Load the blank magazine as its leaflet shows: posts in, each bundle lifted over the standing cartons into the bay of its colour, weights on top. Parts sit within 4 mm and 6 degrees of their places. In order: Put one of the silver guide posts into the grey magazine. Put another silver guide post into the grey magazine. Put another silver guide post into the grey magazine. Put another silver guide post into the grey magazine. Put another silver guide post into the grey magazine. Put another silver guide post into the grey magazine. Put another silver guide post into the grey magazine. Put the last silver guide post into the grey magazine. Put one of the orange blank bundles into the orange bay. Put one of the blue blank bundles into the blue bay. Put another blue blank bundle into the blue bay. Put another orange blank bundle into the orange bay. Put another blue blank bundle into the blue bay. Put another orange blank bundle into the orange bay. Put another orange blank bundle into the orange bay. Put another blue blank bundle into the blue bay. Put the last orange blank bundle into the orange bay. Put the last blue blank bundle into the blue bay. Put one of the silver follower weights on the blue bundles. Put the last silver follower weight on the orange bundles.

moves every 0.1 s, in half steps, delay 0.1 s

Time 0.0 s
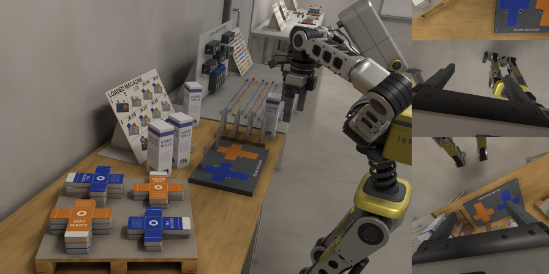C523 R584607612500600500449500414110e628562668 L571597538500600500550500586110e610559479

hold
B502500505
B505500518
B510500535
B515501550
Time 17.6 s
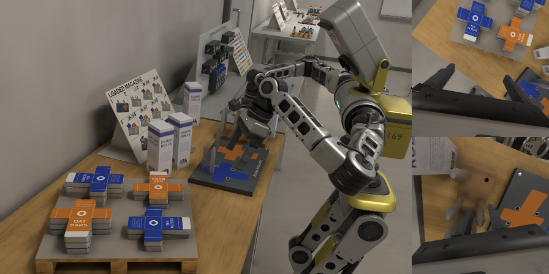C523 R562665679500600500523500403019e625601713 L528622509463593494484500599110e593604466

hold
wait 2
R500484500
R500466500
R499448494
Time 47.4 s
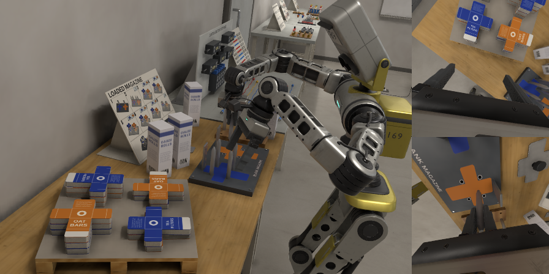C523 R538650641508597525404500529015e585590680 L528622509463593494484500599110e593603466

R480534482
R493534493
R498530499
R500522500
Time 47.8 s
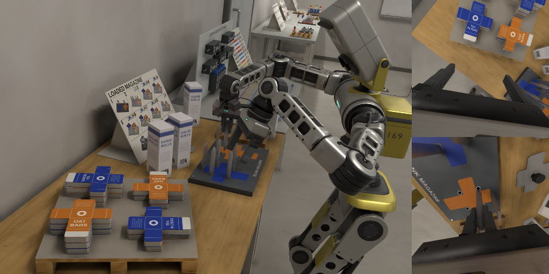C523 R534657637508597525404500529015e581594674 L528622509463593494484500599110e593603466

R502512501
hold
hold
hold
R500502500
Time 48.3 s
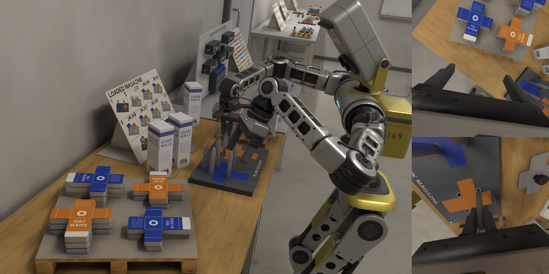C523 R534659637507597525404500529015e580595674 L528622509463593494484500599110e593603466

R500506500
R500510500
R500510500
R500510500
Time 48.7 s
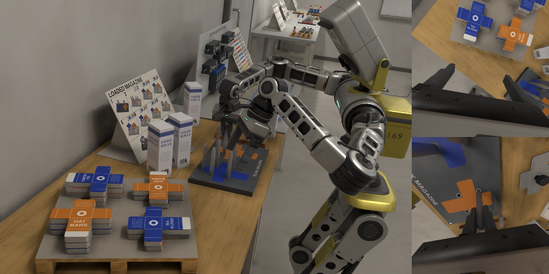C523 R534661637508597525404500529015e580596674 L528622509463593494484500599110e593603466

R500512500
R500512500
R500510500
R500510500
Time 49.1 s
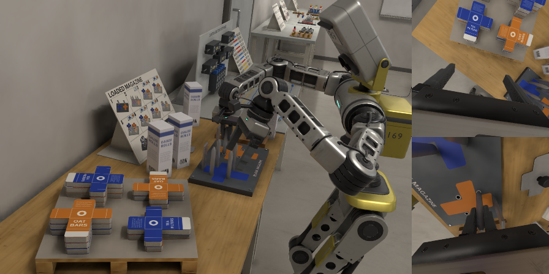C523 R534663637508597525404500529015e580597674 L528622509463593494484500599110e593603466

R500510500
R500508500
hold
hold
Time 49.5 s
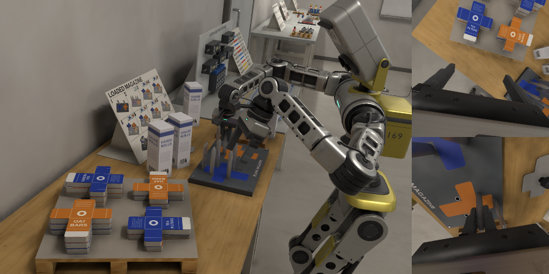C523 R534665637507597525404500529015e580598674 L528622509463593494484500599110e593603466

R500500500500500500512
hold
hold
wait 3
R500484500
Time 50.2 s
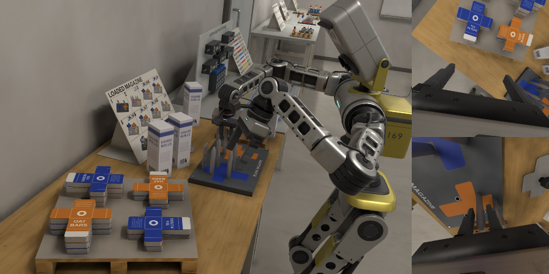C523 R534665637507597525404500529027e580598674 L528622509463593494484500599110e593603466

R500464500
R502444504
R508432513497504501509
R518440531494510501500
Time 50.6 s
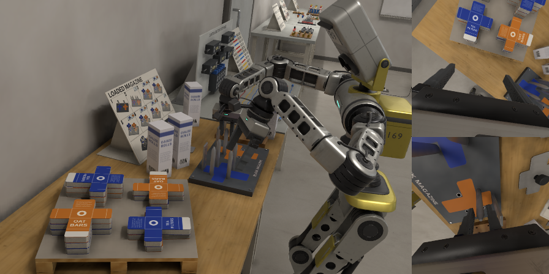C523 R534658638507597525404500529027e581595674 L528622509463593494484500599110e593603466

R530458553493514503500
R543472573492520502500
R551476586491524503500e571488585
R555478591489526505500
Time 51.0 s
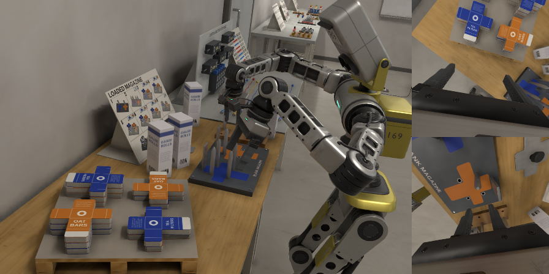C523 R541648648508598519408500539036e589590687 L528622509463593494484500599110e593603466

R554478593488526507500
R552478592488526507500
R551480591489526505500
R549480590489524505500
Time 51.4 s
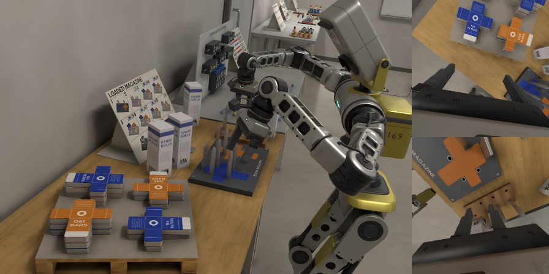C523 R552643668505599509417499556036e609590704 L528622509463593494484500599110e593604466

R546482583491522506500
R539494569494520506500
R530508553495516504500
R519524534496510502500
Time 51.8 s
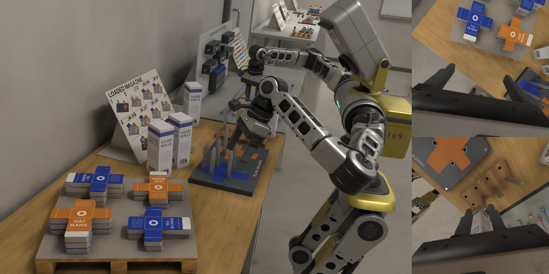C523 R563640686501600501428500570036e628594713 L529622509463593494484500599110e593604466

R510536518
R503536507
R499530502
R500516500
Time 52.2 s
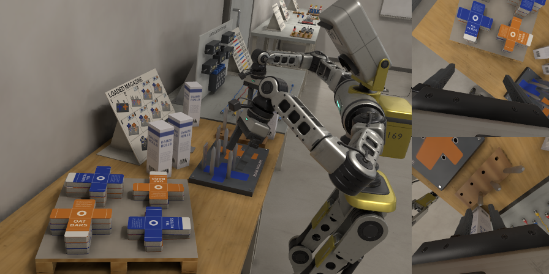C523 R565646691500600500431500573036e633597714 L529622509463593494484500599110e593604466

hold
hold
hold
R498518499
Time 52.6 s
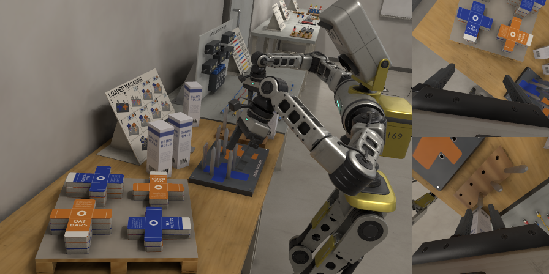C523 R565648691500600500431500573036e633597714 L528622509463593494484500599110e593604466

R500540500e500502500
R500558500
R500562500
R500554500
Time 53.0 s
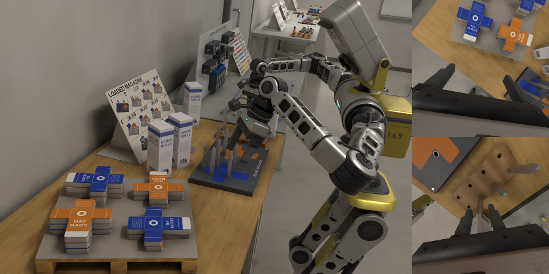C523 R565658691500600500431500573036e633598714 L529622509463593494484500599110e593603466

R500538500
R500518500502502501500
R500506500
hold
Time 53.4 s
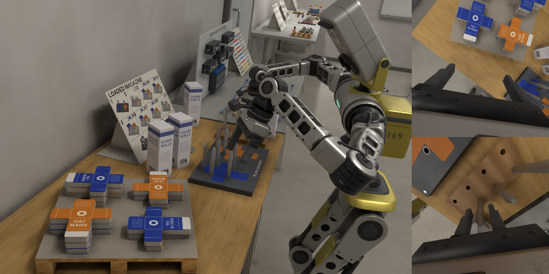C523 R565665691500600500432500573036e633600714 L528622509463593494484500599110e593603466

R500500500500498500464
hold
hold
hold
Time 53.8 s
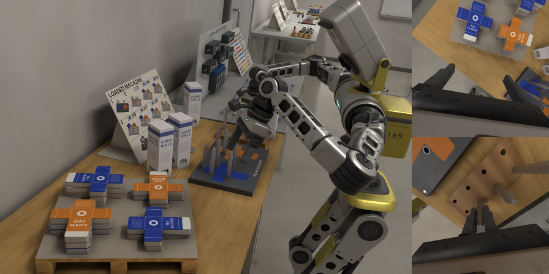C523 R565665691500600500432500573015e633600714 L528622509463593494484500599110e593603466

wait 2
R500484500
R501466498
R500448493
R497440483
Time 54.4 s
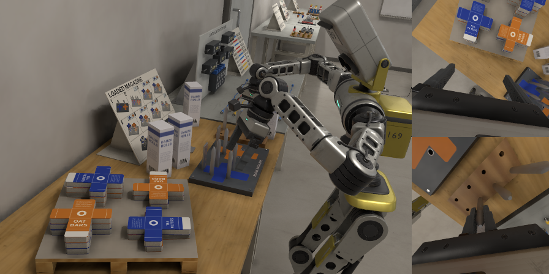C523 R565660691500600500432500573015e633600715 L528622509463593494484500599110e593603466

R489450462
R482470440
R477486418e443480482
R474492401
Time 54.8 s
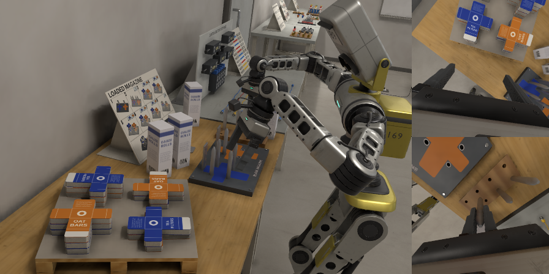C523 R562651681500600501432500573015e628597713 L529622509463593494484500599110e593603466

R473494396
R471496395
R471496395
R473494396e424482448
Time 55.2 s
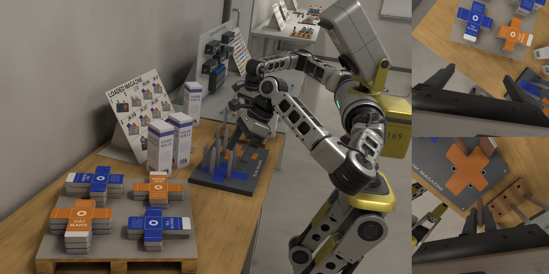C523 R556650658500600501432499573015e612593707 L528622509463593494484500599110e593604466

R474494401
R476498410
R479512426
R485524447
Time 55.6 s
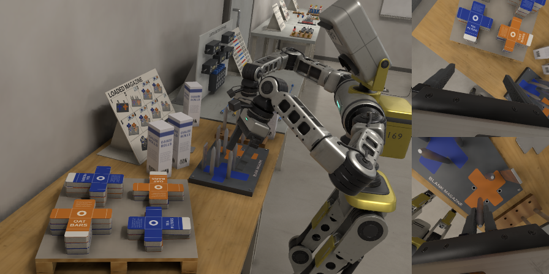C523 R550649637500600501431500573015e596591695 L528622509463593494484500599110e593604466

R491532470
R496536488
R501532496
R502524501
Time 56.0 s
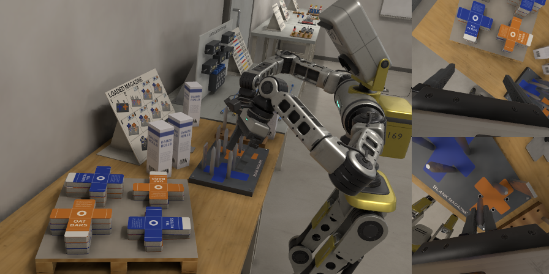C523 R549656631500600500432500573015e591593689 L528622509463593494484500599110e593604466

R500512500
R500504500
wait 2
R500502500
R500506500
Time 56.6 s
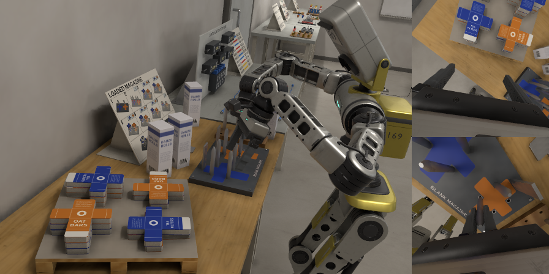C523 R549659631500600500432500573015e591595689 L528622509463593494484500599110e593604466

R500510500
R500510500
R500510500
R500510500
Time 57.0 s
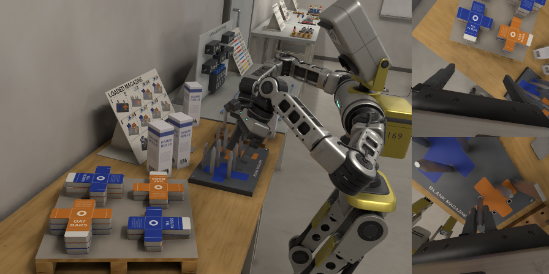C523 R549661631500600500432500573015e590596689 L528622509463593494484500599110e593604466

R500510500
R500510500
R500510500
R500512500
